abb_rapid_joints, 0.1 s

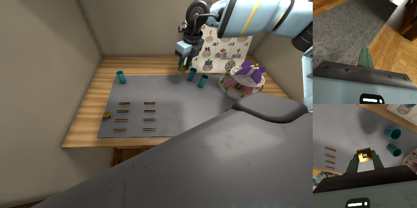R joints 139 56 -111 99 -79 84 31, 521 -336 967, 2 1 -100, 15 -99 0, 37. L joints 30 19 -114 39 -85 45 -155, -161 267 388, -82 0 -57, 0 100 0, 0. Torso joints 396. Base. Head -25 56. Camera 182 -30 1288, 51 -24 -83, -42 -91 0
T_ROB_R: MoveAbsJ [139.1,56.2,-110.9,98.8,-79.0,84.5,31.2], vmax, fine, tool0;
T_ROB_R: g_MoveTo 37.0;
T_ROB_L: MoveAbsJ [30.0,18.7,-113.9,39.4,-85.0,44.9,-154.8], vmax, fine, tool0;
T_ROB_L: g_MoveTo 0.0;
Set_torso [396.2];
Set_base [0.0,0.0,0.0];
Set_head [-25.0,56.0];

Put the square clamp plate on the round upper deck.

T_ROB_R: MoveAbsJ [141.6,65.3,-111.3,100.4,-80.3,88.8,29.7], vmax, fine, tool0;
T_ROB_R: g_MoveTo 0.5;
T_ROB_L: MoveAbsJ [29.8,18.6,-113.7,38.9,-84.9,44.9,-155.2], vmax, fine, tool0;
T_ROB_L: g_MoveTo 0.5;
Set_base [-0.1,0.0,0.0];
